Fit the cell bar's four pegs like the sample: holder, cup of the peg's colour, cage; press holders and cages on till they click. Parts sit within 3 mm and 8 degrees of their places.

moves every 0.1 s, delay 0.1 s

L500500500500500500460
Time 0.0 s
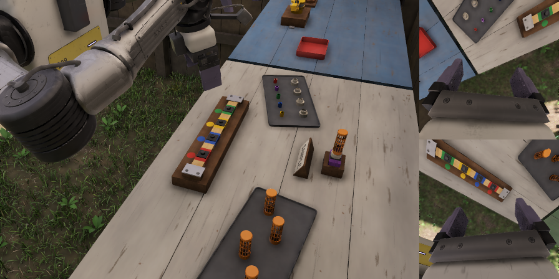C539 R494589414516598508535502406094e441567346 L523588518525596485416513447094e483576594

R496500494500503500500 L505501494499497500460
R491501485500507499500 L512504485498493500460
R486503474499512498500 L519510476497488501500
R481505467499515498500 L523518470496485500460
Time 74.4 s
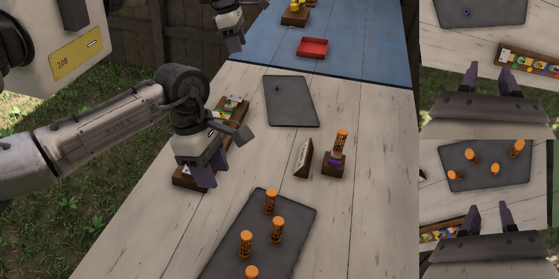C539 R501614362530594485455500411038e417582329 L519609493529595492474500403047e499590574

R550521516500492499500 L507493549500487500538
R548523515499492499500 L506495545500489499500
R541525513499493498500 L505497536500491499500
R533524511499495498500 L503499525500494500500
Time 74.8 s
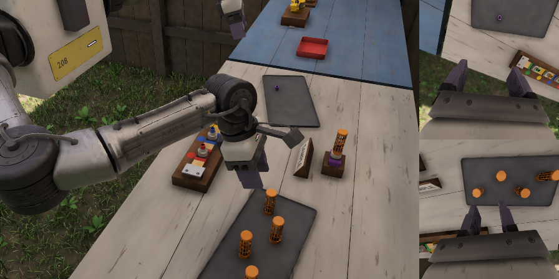C539 R522623369532594489466500406038e434586339 L522606514531595497492500400083e486585591

R521521506500497499500 L502500512
R511516502 L501500503501499500500
R504509499500499500500
hold
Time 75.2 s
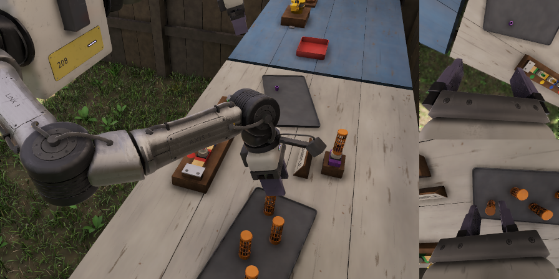C539 R532632373534594490471500404038e441590346 L523605521531595499497500400094e481584595

hold
R499500500
hold
hold
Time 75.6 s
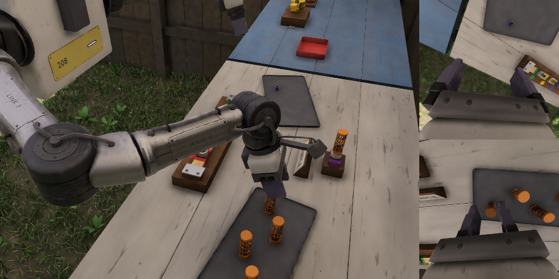C539 R532632373534594490472500404038e441590346 L523605521531595500498501400094e482584595

hold
hold
R500510500
R499520501
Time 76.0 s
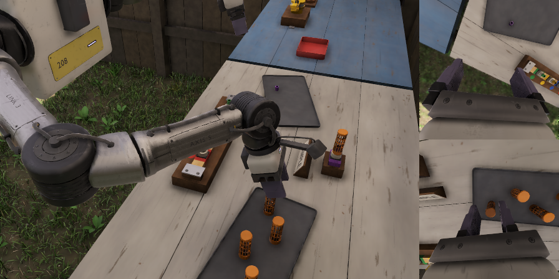C539 R532633373534594490472500404038e441590346 L523605521531595500497501400094e482584595

R499521501
R499515501500500500493
R500510500
R500508500
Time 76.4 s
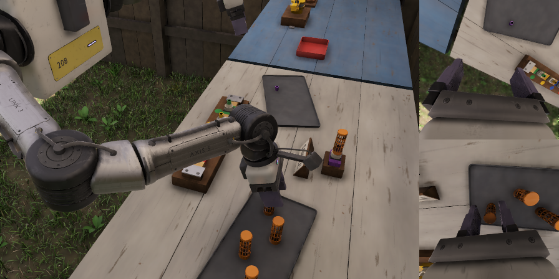C539 R532640373534594490472500404038e441594347 L523605521531595500497501400094e482584595

R500505500
hold
hold
R500499500500500499481
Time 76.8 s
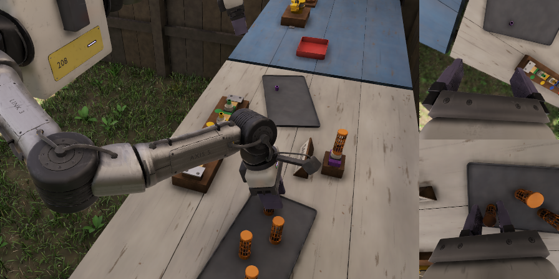C539 R532642373534594490472500404031e441595347 L523605521531595500497501400094e482584595

hold
R500500499
hold
hold
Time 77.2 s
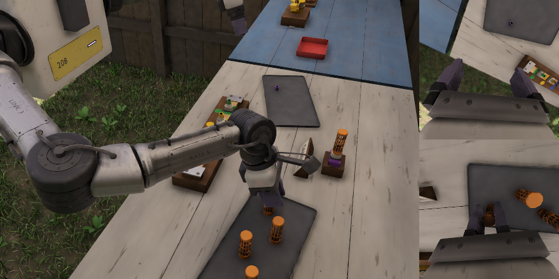C539 R532642373534593490472500404021e440595347 L522605521531595500497501400094e482584595

hold
R499491507500499500500
R497482516500498500500
R495477528500496500500e506486502
R492478538500494501500
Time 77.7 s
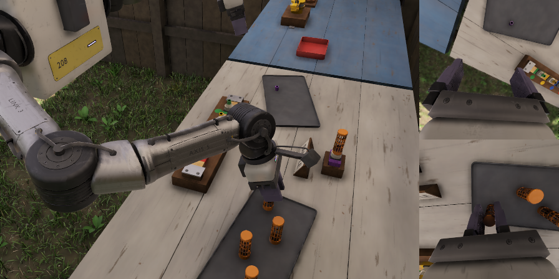C539 R531638376535593491473500404021e441594347 L522605521531595500497501400094e482584595

R491479546500493501500
R490482549500492500500
R490483551500492500500
R490485550500492500500
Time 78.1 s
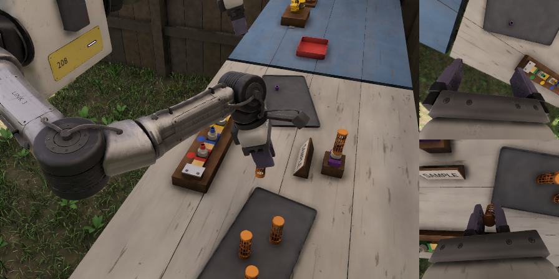C539 R528630394535593494483500402021e445589349 L523605521531595500497501400094e482584595

R490486551500492500500
R490487552500492500500
R490488552500492500500
R490490552500492501500
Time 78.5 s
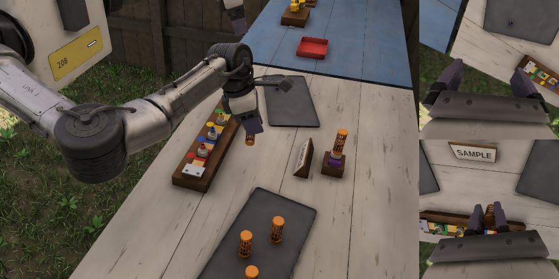C539 R523624415536593498494500400021e451587357 L523605521531595500497501400094e482584595

R489491552501492501500
R489492552501492500500
R489494553500492500500
R490497552500492500500
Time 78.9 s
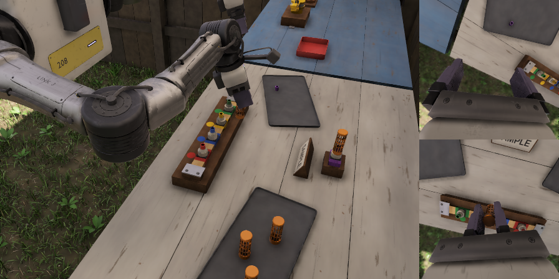C539 R519620437535594502506500400021e459586368 L523605521531595500497501400094e482584595

R491500548500492500500
R492504539500494500500
R494508527500496500500
R497510515500497500500
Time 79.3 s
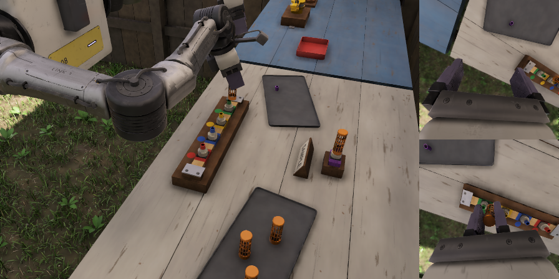C539 R515619457535594506516500401021e465585380 L523605521531595500498501400094e482584595

R499508506
R500505502
hold
R500501500
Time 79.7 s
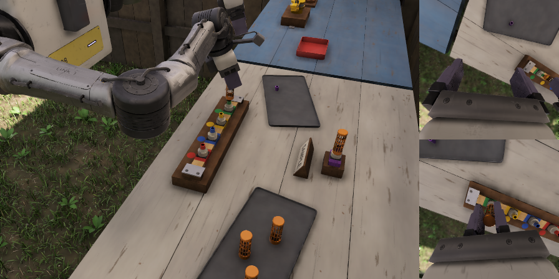C539 R514623461535594506519500402021e466587383 L523605521531595500497501400094e482584595

hold
R500501499
hold
hold
hold
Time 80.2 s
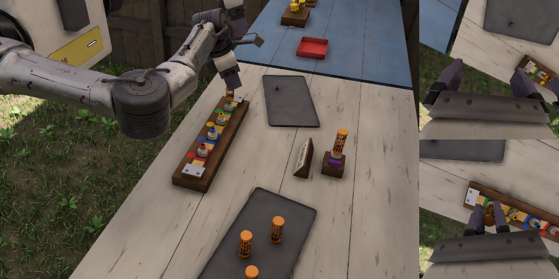C539 R514623461535594506519500402021e466588383 L523605521531595500497501400094e482584595

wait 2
R499502500
R499504500
R499508500
R500510500
R500509500
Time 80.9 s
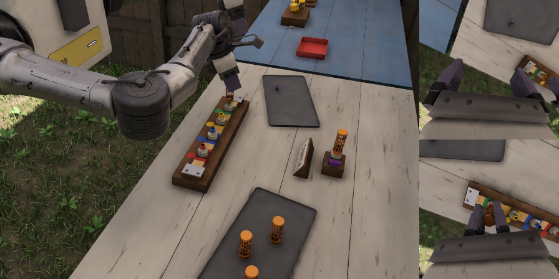C539 R514625461535594506519500402021e466589383 L523605521531595500497501400094e482584595

R500506500
R500504500
R500503500
R500503500
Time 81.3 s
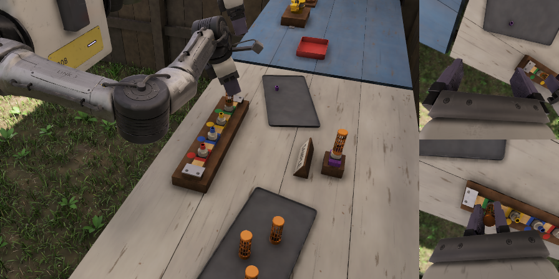C539 R514628461535594506519500402021e465590383 L523605521531595500497501400094e482584595

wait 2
R501502500
R502501500
R501501501
hold
R499501501
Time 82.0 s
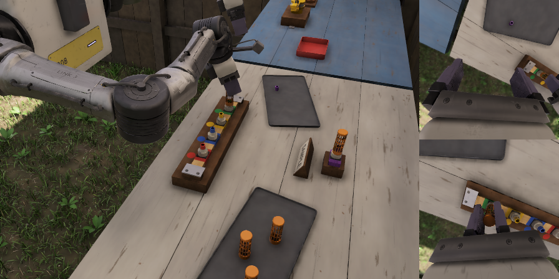C539 R514628461534594506519500402021e466590383 L522605521531595500497501400094e482584595

R498501501
R498501500
R499501499
R500500498
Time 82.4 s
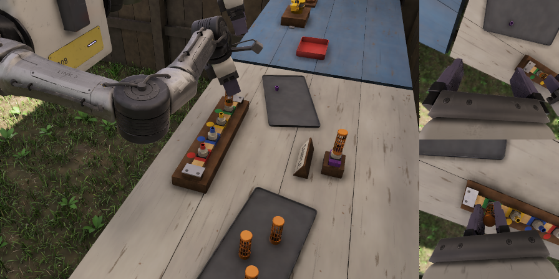C539 R513628461535594506519500402021e466590383 L523605521531595500497501400094e482584595

R501499498
hold
R502500499
R502500500
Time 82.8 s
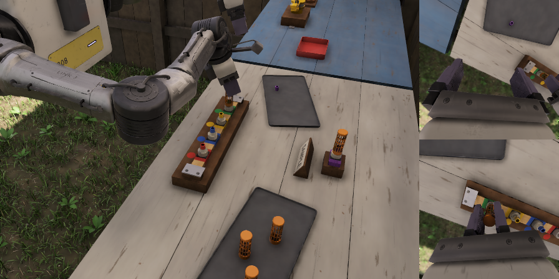C539 R513628461535594507519500402021e465590383 L523605521531595500497501400094e482584595

R502500501
R501501501
R500502500
hold
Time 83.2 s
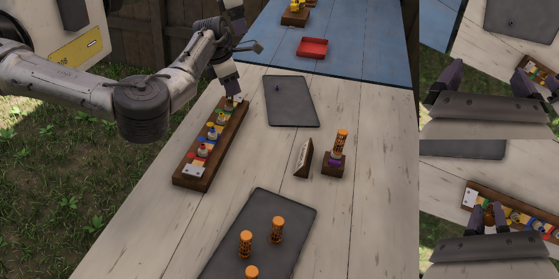C539 R514628461534594506519500402021e466590383 L522605521531595500497501400094e482584595

hold
hold
R500503500
R500505500
R500507500
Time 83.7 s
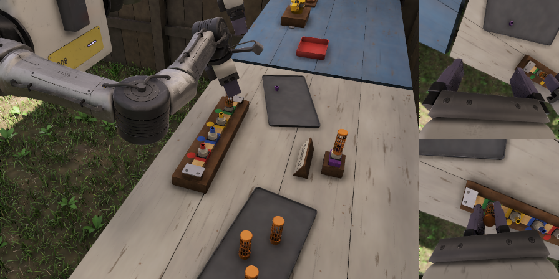C539 R514629461535594506519500402021e465591383 L523605521531595500497501400094e482584595

R500509500
R500511500
R500513500
hold
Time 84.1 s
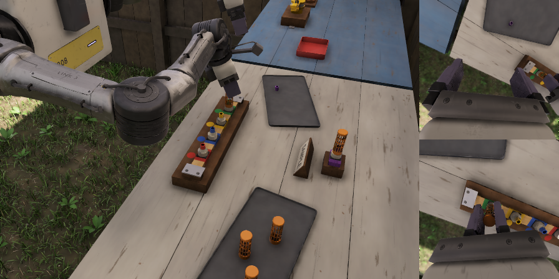C539 R514629461535594507519500402021e465591383 L523605521531595500497501400094e482584595

R500514500
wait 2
R500508500
R500503500
R500500500
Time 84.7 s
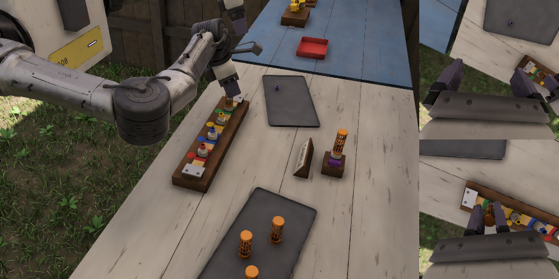C539 R514629461535593507519500402021e465591383 L523605521531595500497501400094e482584595

R500497500
R500496500
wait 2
R500498500500500500510
R500499500500500500508
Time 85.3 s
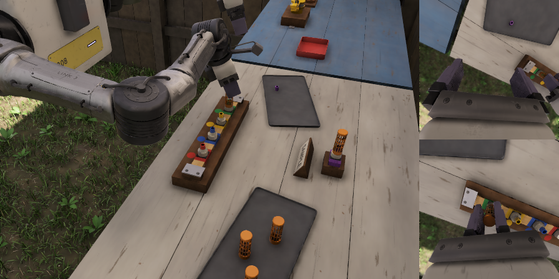C539 R514629461535593506519500402021e465591383 L522605521531595500497501400094e482584595

R500500500
hold
hold
hold
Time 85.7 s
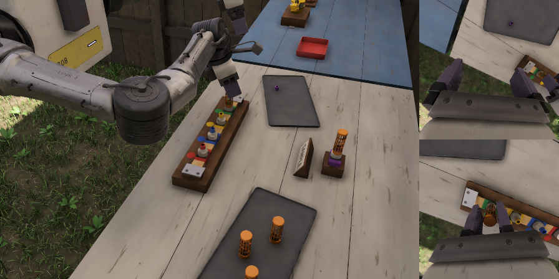C539 R514629461535593506519500402029e465591383 L523605521531595500497501400094e482584595

hold
hold
R500488500500500500509
R500475500
R501462498
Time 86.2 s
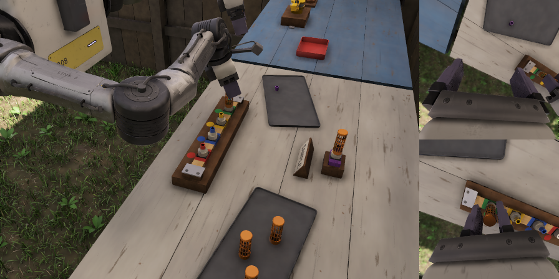C539 R513627461535593506519500402029e465590383 L522605521531595500497501400094e482584595

R502458493500501500500
R504463478500504500500
R507474461500506501500
R509486450500507501500
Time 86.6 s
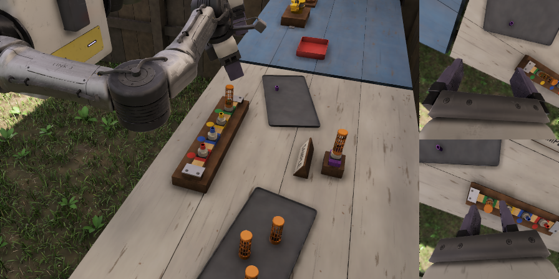C539 R514611457535593506517500401038e465581381 L523605521531595500497501400094e482584595

R509494446500508500500
R509499446500508500500
R510501447500508500500
R510503447500508500500
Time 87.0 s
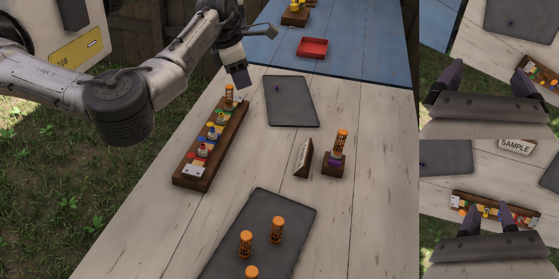C539 R518608436535594502506500400038e459580367 L523605521531595500497500400094e482584595

R510505446500509500500
R509507446500509500500e481500475
R509509447500508500500 Le499497502
R509509448500508500500
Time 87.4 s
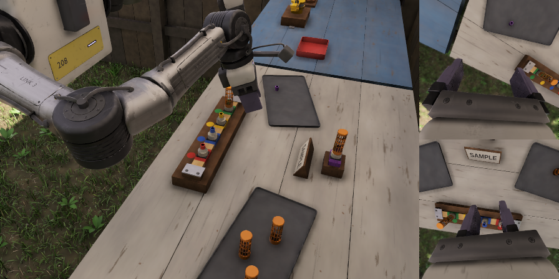C539 R522609413535594498493500400038e451581355 L523605521531595500497500400094e482584595

R509511448500508500500
R509512448499508500500
R509513448499508500500
R509514448500508500500
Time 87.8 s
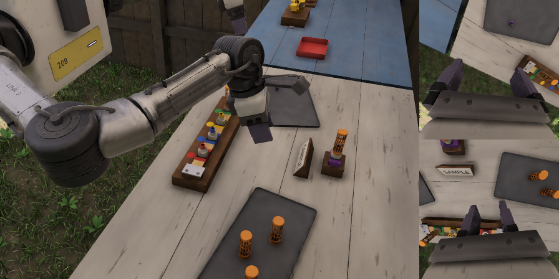C539 R526614391534594494482500402038e444582348 L523605521531595500497501400094e481583595

R509516449500508500500
R508519450500507500500
R508521452500507499500
R507524459500507499500
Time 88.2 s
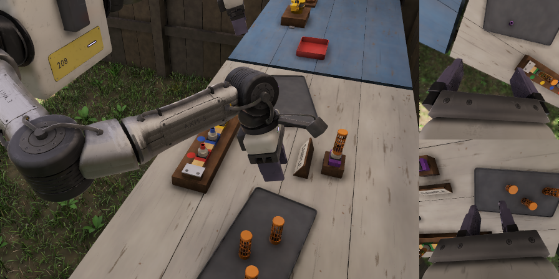C539 R530621369533594490471500404038e439586344 L523605521531595500497500400094e481583595

R506524467499505500500
R504521480499503500500
R502516490
R500508497
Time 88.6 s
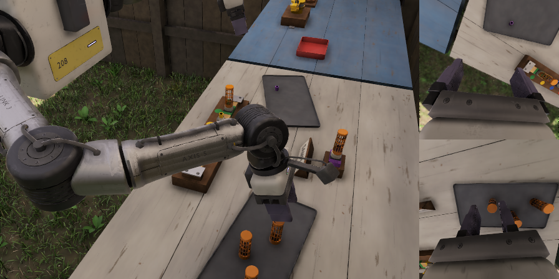C539 R532630355532594487464500407038e438590343 L523605521531595500497501400094e481583595

R500503499
hold
hold
hold
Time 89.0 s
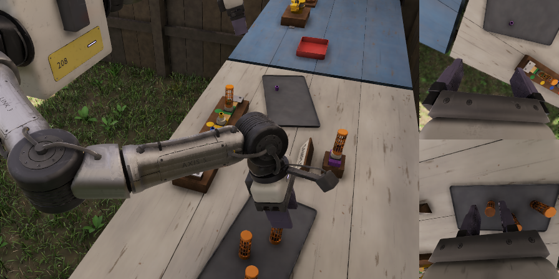C539 R533632354533594487464500407038e437591343 L523605521531595500497501400094e481583595

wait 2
R500510500
R500520500
R500521501
R500514501500500500493
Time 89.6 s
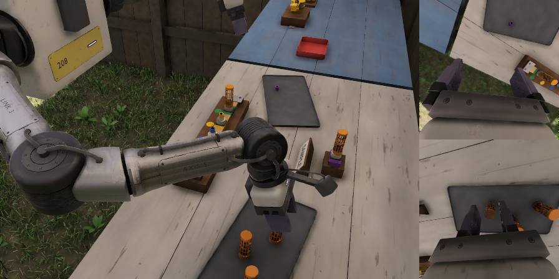C539 R533637354533594487464500407038e437593343 L523605521531595500497501400094e481583595

R500511500e501502501
R500508500
R500504500
R500502500
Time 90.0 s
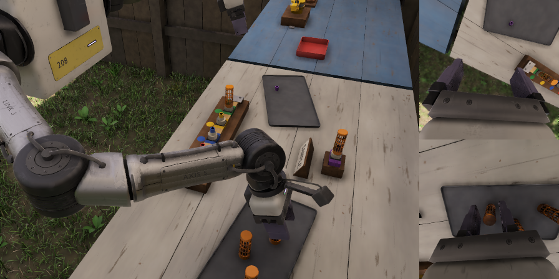C539 R533642354533594487464500407038e437594344 L523605521531595500497500400094e481583595

hold
R501500500500500500481
hold
hold
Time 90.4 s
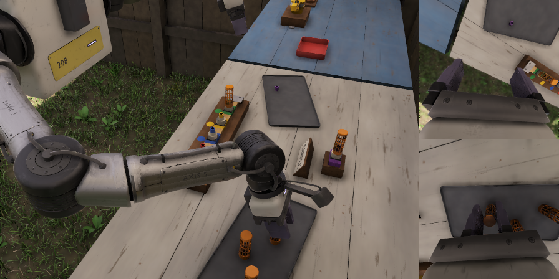C539 R533642354533594487464500407023e437595344 L523605521531595500497501400094e481583595

hold
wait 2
R497490507500499500500
R495481516500498500500
R492477528500496500500
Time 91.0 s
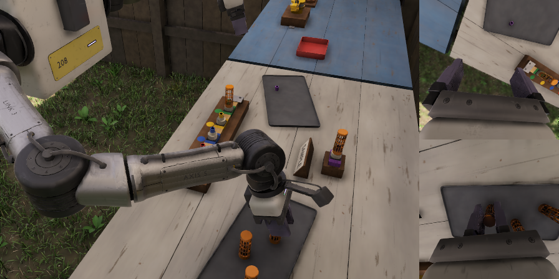C539 R532641355533594487464500407021e437594344 L523605521531595500497501400094e481583595

R490479539500494500500
R487480547500493500500
R486481550501493500500
R486484551501492501500
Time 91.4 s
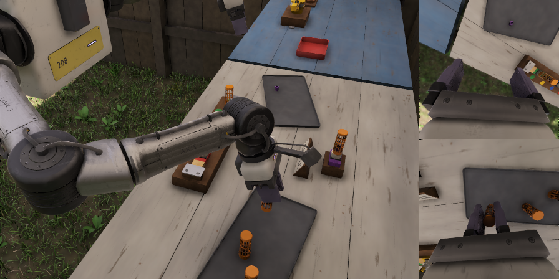C539 R528632370534593489472500404021e437591343 L523605521531595500497501400094e481583595

R486485552500492501500
R486487553500492500500e511494509
R486488553500492500500e513493511
R486489553500492500500
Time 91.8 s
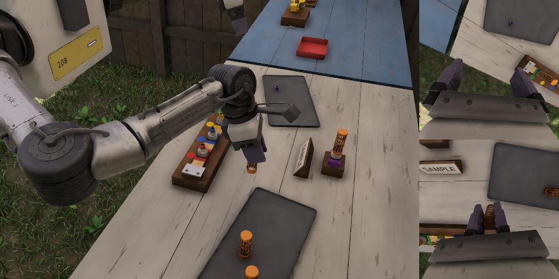C539 R522625392535593493482500402021e441589346 L523605521531595500497501400094e481583595

R485490553500492501500
R485491553501491501500
R485493553501491500500
R485495554500492500500
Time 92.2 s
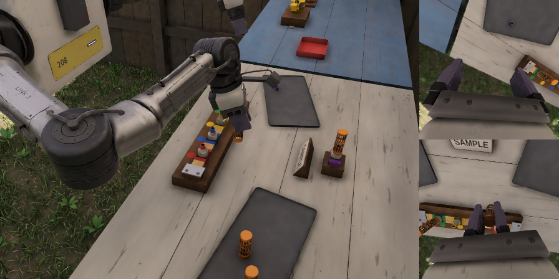C539 R516621414535594498494500400021e448587353 L523605521531595500497501400094e481583595

R485497553500492500500
R487500549500493500500
R489504541500494500500
R492508528500495500500
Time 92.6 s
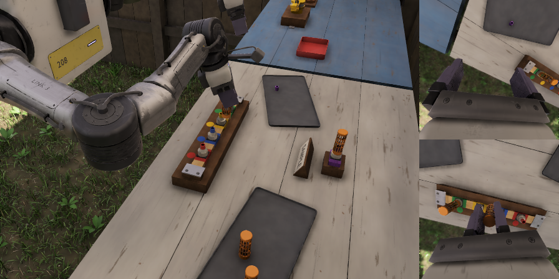C539 R510619436535593502506500400021e456587363 L523605521531595500498501400094e481583595

R495510515
R498508506
R500505501
hold
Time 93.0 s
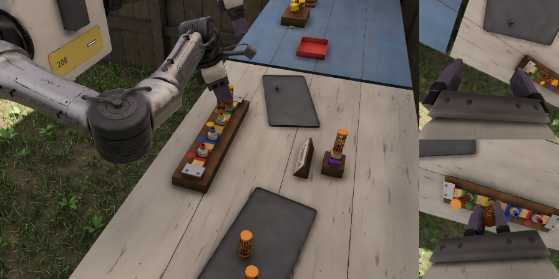C539 R507623445535593503510500401021e459589368 L523605521531595500497501400094e481583595

R500502500
R500501500
hold
hold
